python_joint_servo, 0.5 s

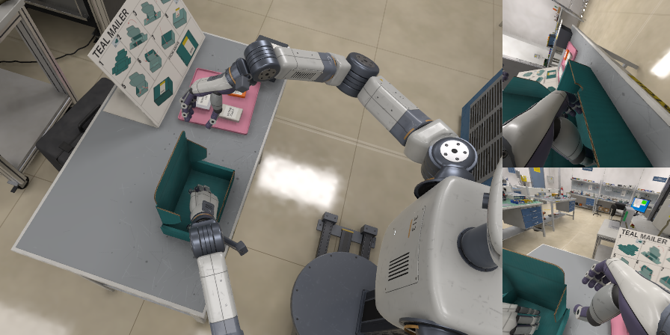R joints 75 46 -53 92 71 -65 48, 665 -181 217, 9 48 -87, 99 1 11, 40, tips 15 19 125, 21 74 125, 4 75 125, -12 75 121, -28 77 109. L joints 64 26 -69 89 68 -51 -39, 616 -13 16, 45 -2 -89, -3 100 -4, 77, tips 11 0 124, 19 -92 125, 4 -92 125, -12 -93 121, -27 -91 109. Torso joints 586. Base. Camera 435 288 994, 7 -44 -89, -95 -30 7
right.servo_j([1.301, 0.805, -0.928, 1.606, 1.233, -1.140, 0.836])
right.gripper.move(0.040)
right.move_thumb(0.015, 0.019, 0.125)
right.move_index(0.021, 0.074, 0.125)
right.move_middle(0.004, 0.075, 0.125)
right.move_ring(-0.012, 0.075, 0.121)
right.move_little(-0.028, 0.077, 0.109)
left.servo_j([1.118, 0.452, -1.211, 1.561, 1.178, -0.893, -0.689])
left.gripper.move(0.077)
left.move_thumb(0.011, 0.000, 0.124)
left.move_index(0.019, -0.092, 0.125)
left.move_middle(0.004, -0.092, 0.125)
left.move_ring(-0.012, -0.093, 0.121)
left.move_little(-0.027, -0.091, 0.109)
torso.move(0.586)
base.move(0.000, 0.000, 0.000)

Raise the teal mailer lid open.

right.servo_j([1.563, 0.592, -1.102, 1.636, 0.986, -1.443, 0.956])
right.move_little(-0.028, 0.076, 0.109)
left.servo_j([1.108, 0.448, -1.214, 1.536, 1.194, -0.884, -0.714])
left.gripper.move(0.074)
left.move_thumb(0.015, -0.003, 0.124)
left.move_index(0.020, -0.092, 0.125)
left.move_middle(0.004, -0.091, 0.125)
left.move_little(-0.027, -0.093, 0.107)
torso.move(0.585)
